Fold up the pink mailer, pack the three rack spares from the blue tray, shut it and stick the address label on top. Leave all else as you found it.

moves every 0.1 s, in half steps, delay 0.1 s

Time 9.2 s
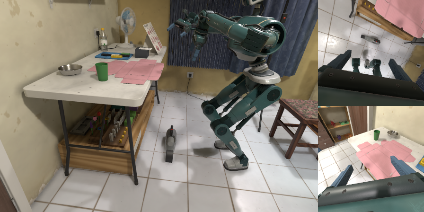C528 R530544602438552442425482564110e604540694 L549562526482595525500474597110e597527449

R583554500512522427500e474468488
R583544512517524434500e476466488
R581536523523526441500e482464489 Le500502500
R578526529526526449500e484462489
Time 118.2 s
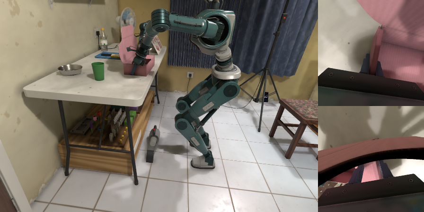C528 R470589621497597476514525596044e528520680 L458602555458590507518500598009e501515489

R498526498534500494500
R498528500532500496497e470484453
R500532502521500506497
R501532506510502517496
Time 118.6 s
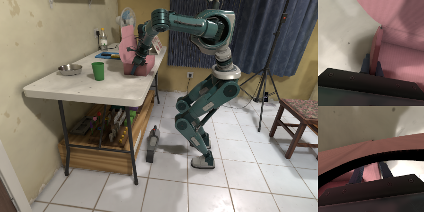C528 R470594621498600499514501599041e522517672 L458602555458590507518500598009e501515489

R501532510505502522500
R499532510505500524491
R499524512503500522500
R502516514502500518488
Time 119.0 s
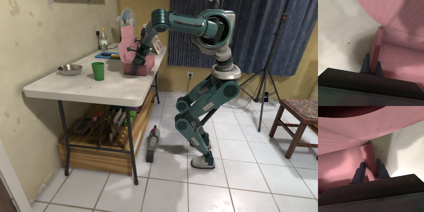C528 R470600622482598503515500599030e524517675 L458602555458590508518500598009e501515489

R502514520503500510500
R503514522502500502490
R503516524504500498490
R503516524506500497490
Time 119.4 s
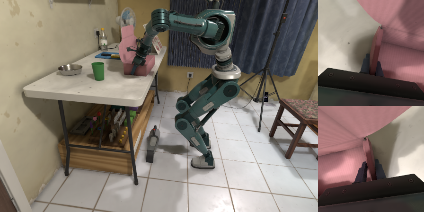C528 R471600623475597501515503599022e526517678 L458602555458590508518500598009e501515489

R503516524506500497491
R503516522506500497492
R500516520506500497493
R500516518506502497494
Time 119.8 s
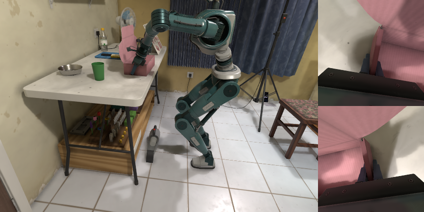C528 R471600625475597501514503599012e527517679 L458602555458590508518500598009e501515489

R500516518506502497494
R500516516504500498495
hold
R500516516502500498500
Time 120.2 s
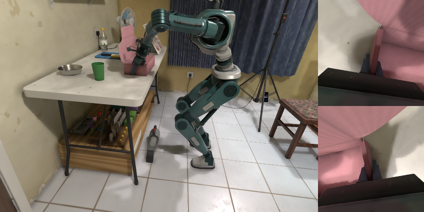C528 R471600625475597503515501599010e527517678 L458602555458590508518500598009e501515489

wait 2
R499512510503500512506
R499510506507500523500
R498512504506500530500e505500505
R500516504505500526500 L498516496
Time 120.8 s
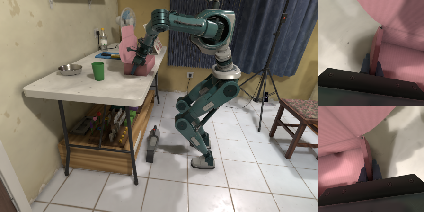C528 R471600625464593505515500599010e527517679 L458602555458590508518500598009e501515489

R500526504502500514500
R502534502499498504500
R502540504
R502540504
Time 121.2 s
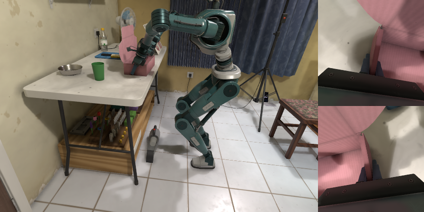C528 R470602625455589507515500599010e527518679 L458602555458590508518500598009e501515489

R502540504
hold
hold
R500526502500498502490 L500508498500502502515
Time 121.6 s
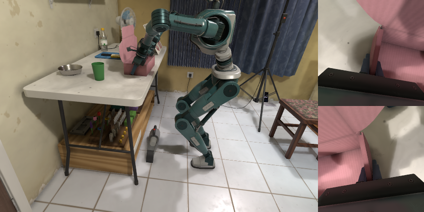C528 R471602625456590507515500599010e527518679 L458602555458590508518500598009e501515489

R498518500500500500500 L502500500500500500500
R498516500 L502482500500498496500
L500462500501498494500
L498436498501498488500
